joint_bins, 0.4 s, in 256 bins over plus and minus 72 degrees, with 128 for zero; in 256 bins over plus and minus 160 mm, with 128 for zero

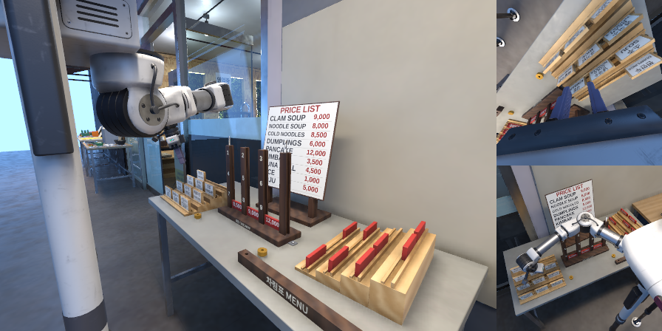R joints -26 100 -99 84 -91 94 -43, 529 509 218, 26 -12 -96, 48 88 2, 31. Torso joints 656. Base. Camera 131 -537 391, 59 79 -18, 80 -60 -1

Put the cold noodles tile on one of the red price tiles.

128 117 130 101 134 120 162 72 128 128 128 128
